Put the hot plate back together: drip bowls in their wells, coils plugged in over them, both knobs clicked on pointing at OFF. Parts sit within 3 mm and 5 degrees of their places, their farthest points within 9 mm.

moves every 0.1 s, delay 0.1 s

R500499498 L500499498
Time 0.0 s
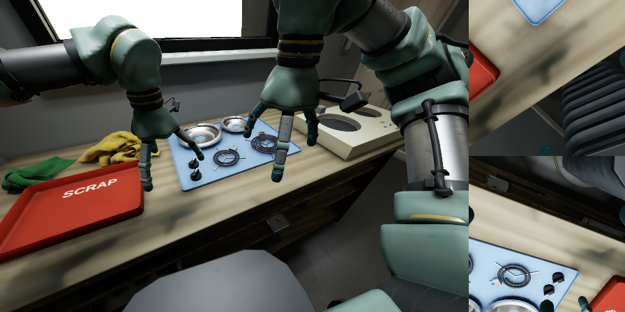C539 R524548318500600500404500471142t500418647i571541647m429541647e586519326 L459568329500600500596500529142t500582647i571459647m429459647e402518288 E483539

B501498496
B503493486
B506487473
R503500501 L503499501 B509480459
B511474447
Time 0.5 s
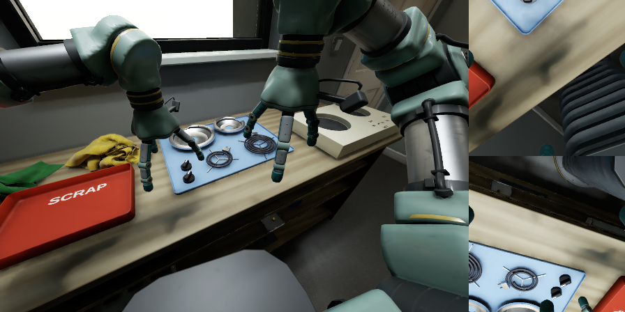C538 R524548319501600500404501471142t500418647i571541647m429541647e586519328 L459568329501600500596499529142t500582647i571459647m429459647e402518287 E483539

B513469438
B514466431
B515464427
B514463425
B514464426
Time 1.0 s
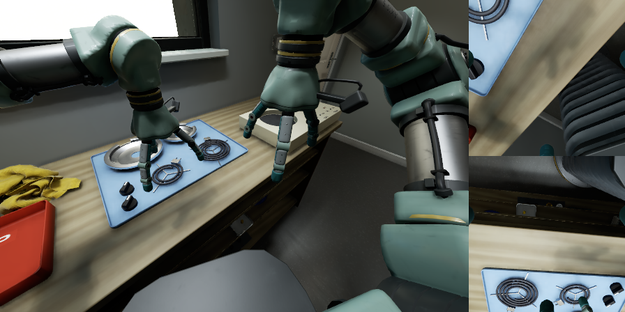C539 R524548318500600499404500471142t500418647i571541647m429541647e582519327 L459568328500600500596500529142t500582647i571459647m429459647e399518282 E483539

B514466429
B513469436
B511473445
B509479456
B507485469
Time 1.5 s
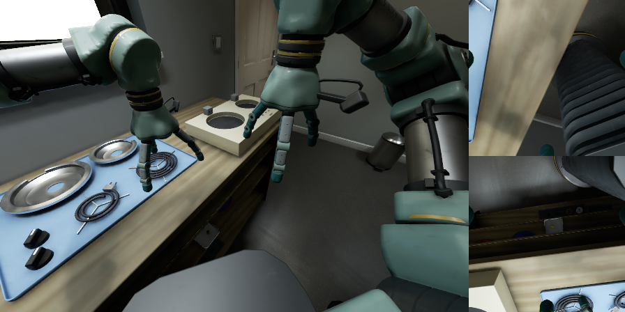C539 R523548318500600499404499471142t500418647i571541647m429541647e582519326 L458568328500600499596501529142t500582647i571459647m429459647e399518284 E483539

B504492483
B502497492
B505498488
B512495476
B520492462
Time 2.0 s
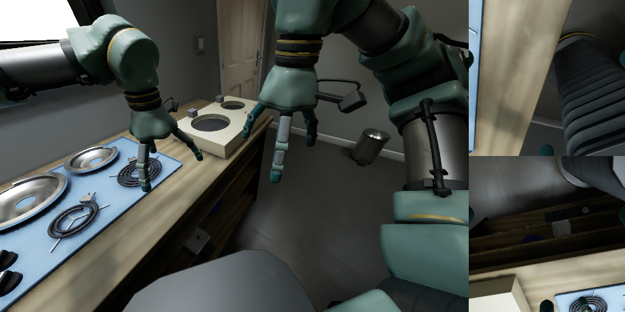C538 R523548318500600500404500471142t500418647i571541647m429541647e585519328 L458568329500600500596500529142t500582647i571459647m429459647e401518287 E483539

B526488450
B530485440
B534483432
B536483427
L501497495 B537482424
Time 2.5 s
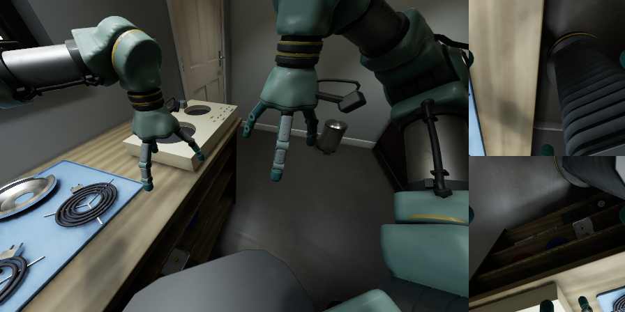C539 R524549319500600499404500471142t500418647i571541647m429541647e584519326 L459568329500600499596500529142t500582647i571459647m429459647e401518282 E483539

B536482425
B535483428
B532485434
B528487442
B523489452
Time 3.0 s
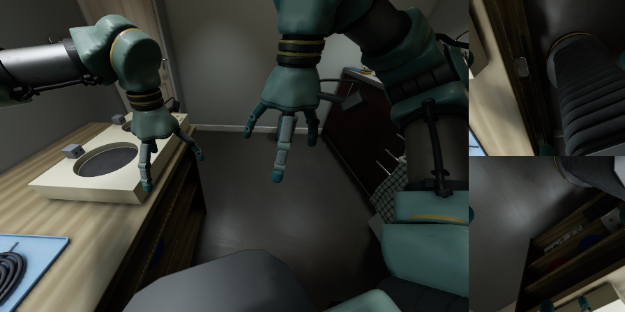C539 R524548318500600499404500471142t500418647i571541647m429541647e584519326 L459568328500600499596500529142t500582647i571459647m429459647e401518283 E483539

B518492465
B511495478
hold
hold
hold
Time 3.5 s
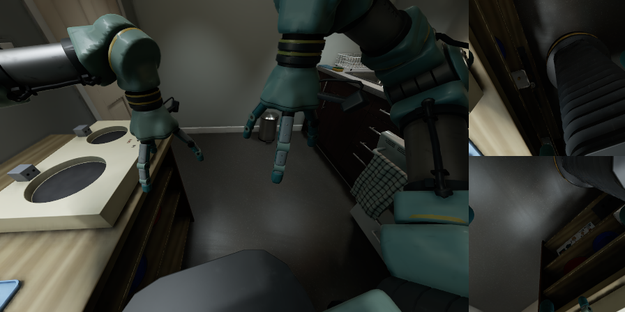C539 R523548317500600499404500471142t500418647i571541647m429541647e586519325 L458568328500600500596500529142t500582647i571459647m429459647e401518286 E483539

hold
hold
hold
hold
hold
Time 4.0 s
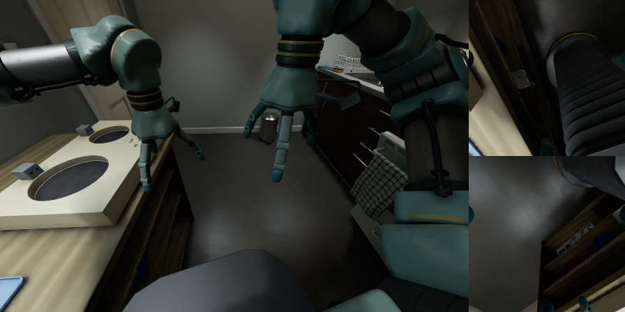C539 R524548318500600499404500471142t500418647i571541647m429541647e586519326 L458568329500600500596500529142t500582647i571459647m429459647e402518287 E483539

hold
hold
hold
hold
E508500
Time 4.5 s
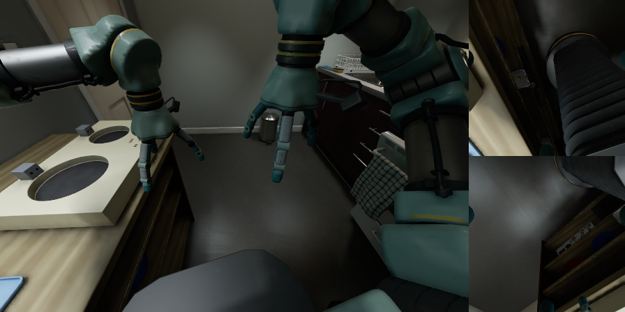C539 R524548318500600499404500471142t500418647i571541647m429541647e586519327 L459568329500600500596500529142t500582647i571459647m429459647e402518288 E483539

E528500
E557501
E590502
E618502
E640502
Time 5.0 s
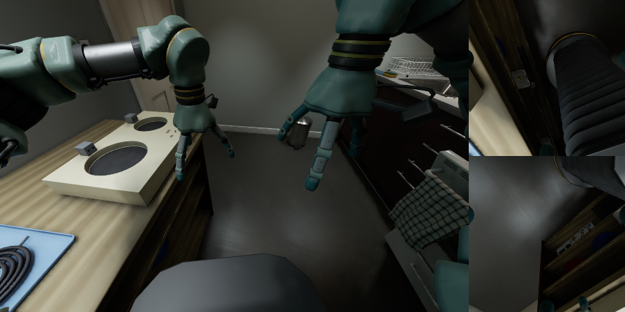C539 R545548310500600499400500496142t500418647i571541647m429541647e608519302 L485568336500600500600500504142t500582647i571459647m429459647e420518311 E498539

E654502
E657503
E651503
E634502
E609502
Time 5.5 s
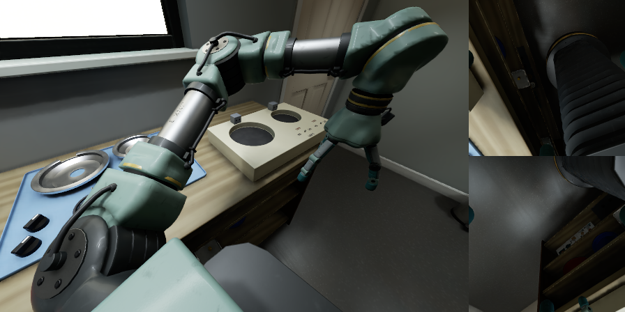C540 R588548254499600500428500569142t500418647i571541647m429541647e626519203 L566568316500600500572500430142t500582647i571459647m429459647e503518346 E544540

E578501
hold
hold
hold
hold
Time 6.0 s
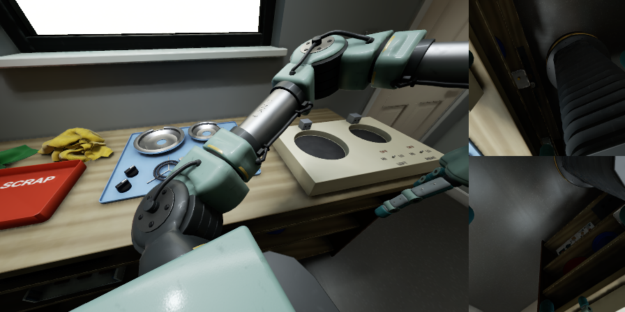C540 R591548224499600500455500589142t500418647i571541647m429541647e610519164 L591568290500600500545500411142t500582647i571459647m429459647e541518339 E564540

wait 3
R498498500 L498498500
R498493500e500495501 L498493500e501495499
R498485500e500487501 L498485500e501487499
R498475500e500478501 L499475500e501478499
R498469500e499472501 L498469500e501473498
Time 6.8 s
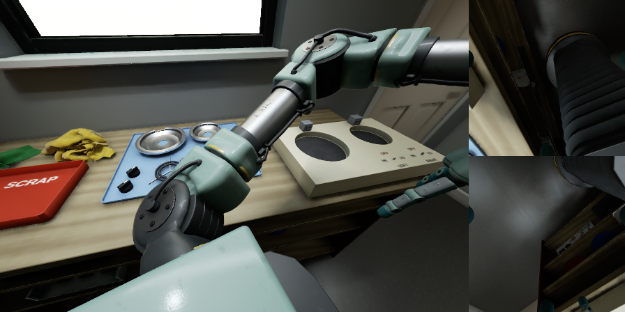C540 R591547224499600500456500590142t500418647i571541647m429541647e609519163 L591567290500600500544500410142t500582647i571459647m429459647e541518339 E564540

R498470500e499472500 L498470500e501473498
R498475500e500475500 L498474500e501477499
R499477500e501478501 L499477500e502479500
R499476501e501478501 L499477500e502478500
R499477501e502478501 L499477500e502478500
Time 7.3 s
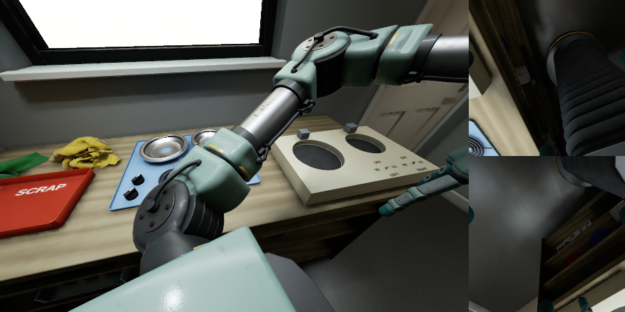C540 R591546224499600500456500590142t500418647i571541647m429541647e609518163 L591566290500600500544500410142t500582647i571459647m429459647e541518338 E564540

R498482500e503482501 L498482500e503481501
R498490500 L498490500
hold
hold
hold
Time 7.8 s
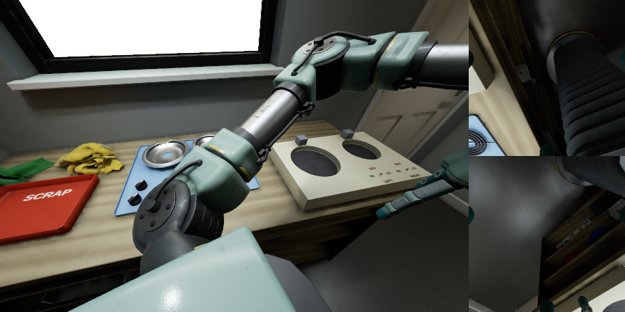C540 R591548224499600500456500590142t500418647i571541647m429541647e610519163 L591568290500600500544500410142t500582647i571459647m429459647e541518339 E564540

hold
hold
R501499503499498500500 L493500505500498500500
R506500507499496499500 L488503512500496500500
R513501513498493499500 L479508523500492500500
R518501518497490498500 L472512533500488500500
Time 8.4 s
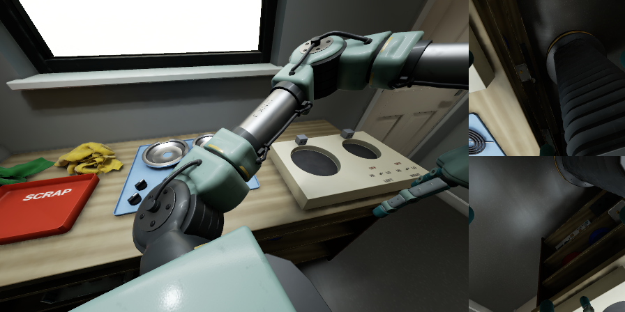C540 R592548225500600499454501589142t500418647i571541647m429541647e609518165 L589568291500600500546500411142t500582647i571459647m429459647e539518341 E564540

R522501522496486497500 L463516544500482500500
R524501525496483496500 L457518551500478500500
R526502525495481496500 L453519554500474500500
R526502524495480495500 L452520554500471500500
R525502523495479494500 L453520553500468500500
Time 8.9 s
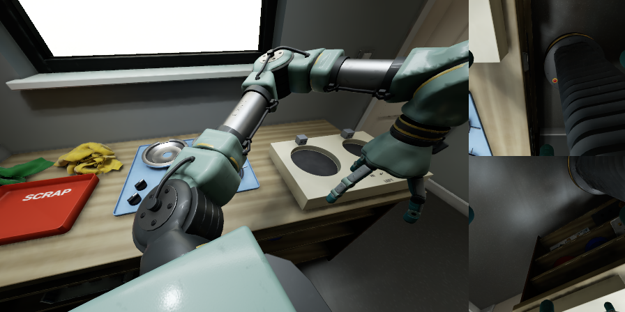C540 R603550234504600493435508576142t500418647i571541647m429541647e609513172 L573576311500600500570500428142t500582647i571459647m429459647e521526358 E564540

R524502521496478494500 L453520552500467500500
R523502520496478494500 L453520552500465501500
R523502518497478494500 L452520552500464501500
R522502518497479494500 L451519550500462501500
R521502517498479493500 L449517548501461500500
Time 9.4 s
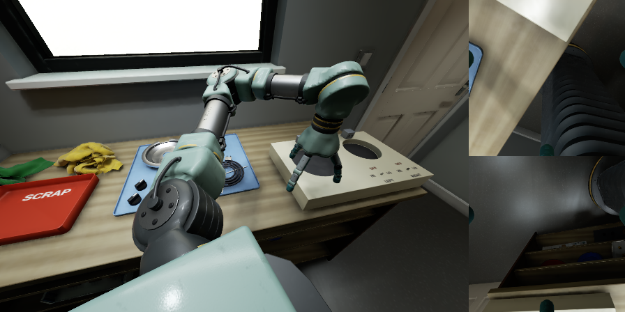C540 R616551244516598490414519548142t500418647i571541647m429541647e607509181 L552586336500600499597500475142t500582647i571459647m429459647e491537370 E564540

R520502517498479493500 L446515546501460500500
R520502516498479493500 L443514544501459500500
R520502515499479493500 L441512541500459501500
R520502515499478493500 L439510538500458501500
R520502515500478493500 L438508535500458501500
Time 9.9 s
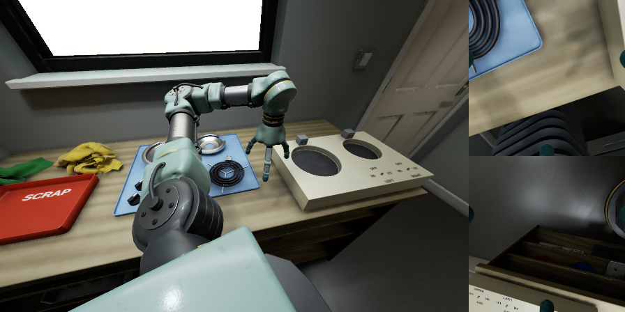C540 R626552253529596494406529516142t500418647i571541647m429541647e607508187 L526594358501600499592500539142t500582647i571459647m429459647e458550369 E564540

R521502515500479493500 L436506532501458501500
R521501515501479493500 L435504529501458501500
R520501515501479493500 L433503527501458501500
R520502515502479493500 L432503526500458500500e453509468
R521502515502479493500 L431502525500458501500e455498466
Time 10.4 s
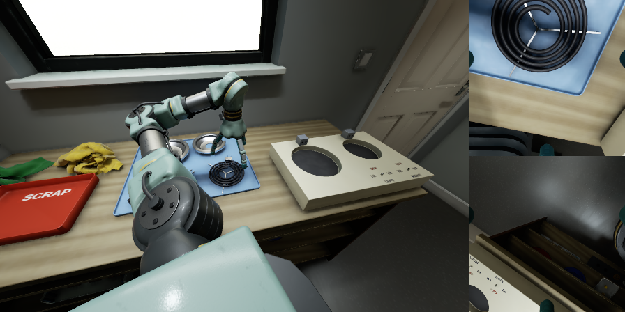C540 R636554262539592506410539483142t500418647i571541647m429541647e609511188 L497598373501600499547500588142t500582647i571459647m429459647e431561357 E564540

R522502515503478493500 L431501525500459501500e459489466
R522501515503478493500 L431500526501460501500
R522503516504479494500 L431501526501462501500
R523502517504479494500 L431501526501463501500
R524502518504479494500 L431502525500464500500e483494480
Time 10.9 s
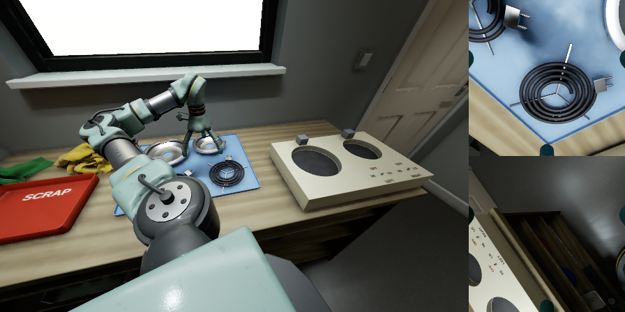C540 R647555270543587524425549456142t500418647i571541647m429541647e613518188 L465599386501600500482501598142t500582647i571459647m429459647e413559342 E564540

R525503518505478494500 L431502525500465500500e487494484
R526503519505479495500 L431502526501467501500e492495490
R528503519506479495500 L431502525501469501500e497498497
R529502521506480495500 L431502525501472501500e501498503
R529503521506481496500 L433502525500475501500
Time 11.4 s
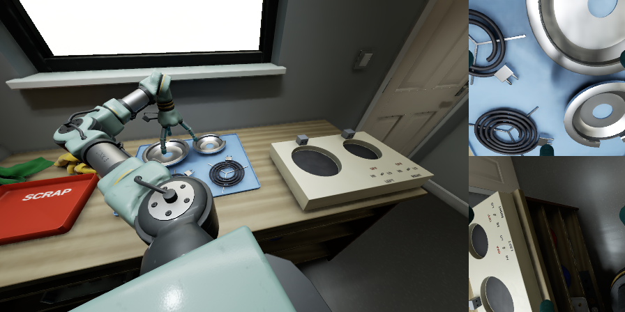C540 R659557281539581544448558438142t500418647i571541647m429541647e616527189 L433601398501600500433501574142t500582647i571459647m429459647e407557334 E564540

R527503520505484497500 L439502523500479501500
R524502518504486497500 L449501519500483501500
R518501513503490498500 L462500514501489501500
R513501509502493498500 L475499509501493501500e510491511
L487499504e506493506
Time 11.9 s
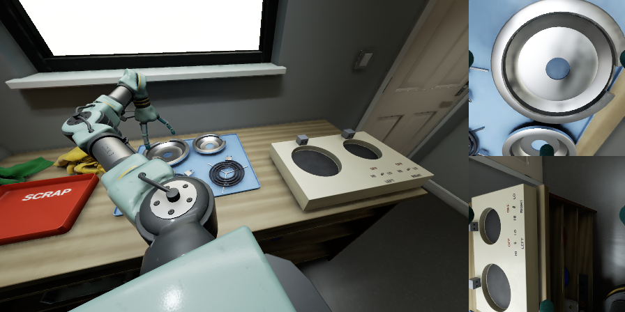C540 R671558290529576558468565431142t500418647i571541647m429541647e617534199 L406602408501600499412501548142t500582647i571459647m429459647e411554339 E564540

L495498500e504498505
Le503501504
hold
hold
hold
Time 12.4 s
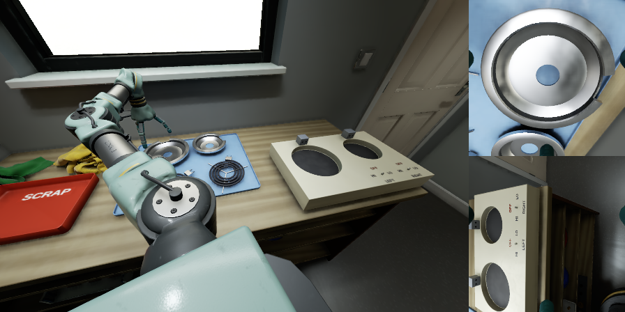C540 R673558292528575560470566431142t500418647i571541647m429541647e617534201 L403601410500600500411500546142t500582647i571459647m429459647e412552340 E564540

hold
hold
R499498497 L499498497
R499497496 L499497496
L499497497
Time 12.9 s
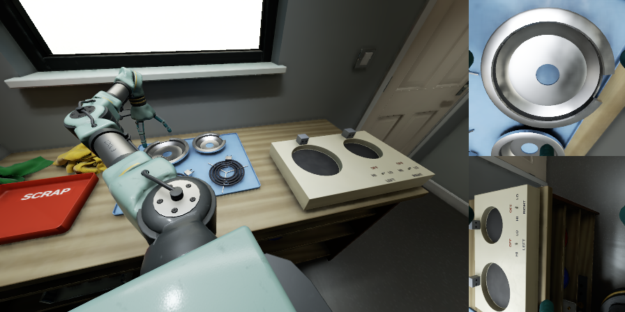C540 R673557292528575560470566431142t500418647i571541647m429541647e617534201 L403601409500600500411500546142t500582647i571459647m429459647e412551340 E564540

hold
hold
R499499498 L500499499
L502503500
L505509502
L510519505
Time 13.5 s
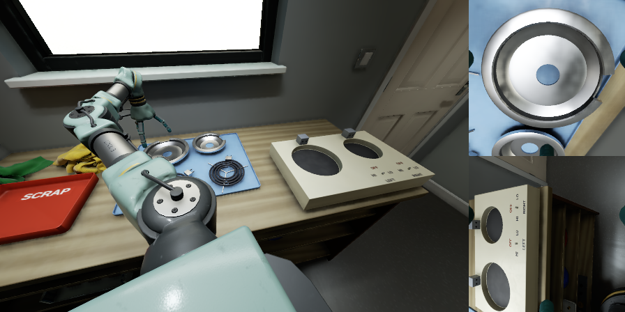C540 R673557291528575560470566431142t500418647i571541647m429541647e617534201 L403601409500600500411500546142t500582647i571459647m429459647e412551340 E564540

L513529508
L515540510
L515547511
L512544507
L507537504e509524506
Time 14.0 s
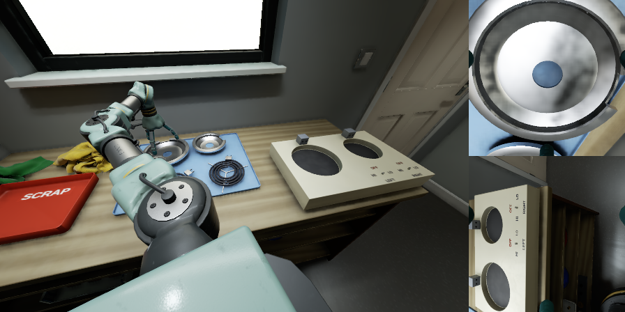C540 R673557291528575560470566431142t500418647i571541647m429541647e617534201 L409616414500600500411500546142t500582647i571459647m429459647e415560343 E564540

L503525500
L500516499501501499500
L499507498
hold
L500499498500500500500
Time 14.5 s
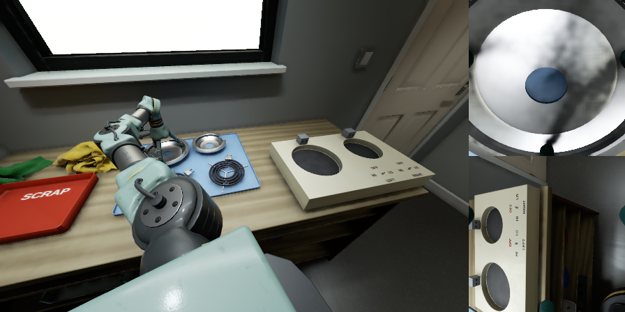C540 R672557291528575560470566431142t500418647i571541647m429541647e617534201 L410629415500600500412500547142t500582647i571459647m429459647e417567344 E564540

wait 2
Lt500514492i513493492m487493492
Li517490489m480488486
L500498498t500515491i517490488m480488486
Lt500515490i520489484m481488484
Lt500513492i519490485
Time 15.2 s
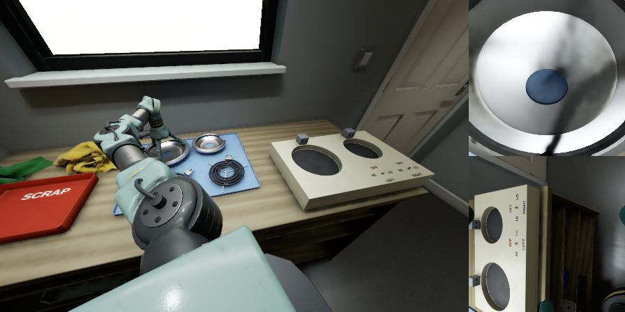C540 R672557291528575560470566431142t500418647i571541647m429541647e617534201 L410629415500600500412500547142t500591641i579454642m421454642e416567345 E564540

Lt500511493i518491486
Lt500512494m483490487
Lt500514493i518490486m483491487
hold
hold
L499494498
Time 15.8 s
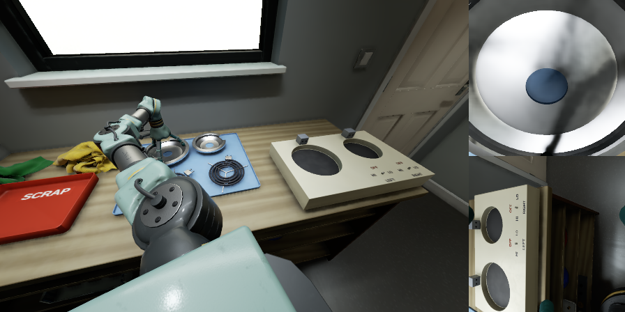C540 R672557291528575560470566431142t500418647i571541647m429541647e617534201 L411628415500600500412500547142t500591642i579455642m422455642e416567345 E564540

L499488498
L499477498
L500468496
L501456493
R499499497 L503449490e494475496
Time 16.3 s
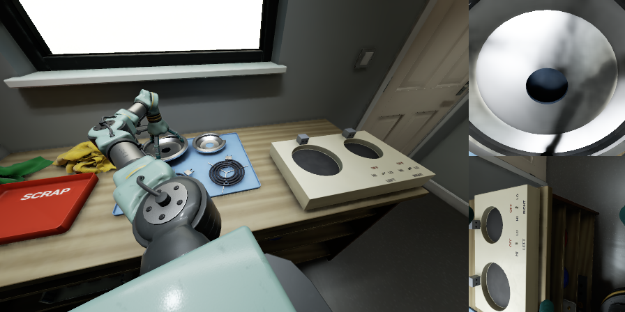C540 R673557291528575560470566431142t500418647i571541647m429541647e617534200 L411620414500600500412500547142t500591642i579455642m422455642e416563344 E564540

L509445488500501500500e495475494
L518448486e495477494
L533457485500502500500e496483495
L546470485
L555481486500502500500
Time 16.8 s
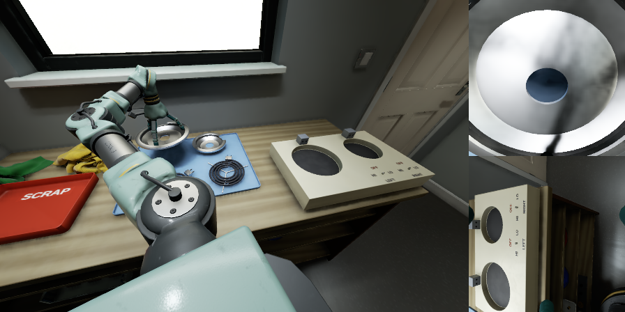C540 R672557291528575560470566431142t500418647i571541647m429541647e617534201 L420598410500600500412500548142t500591642i579455642m422455642e412552340 E564540

L558487487
L559492488499502499500
L559494488499502499500
L560497489500503499500
L560498489
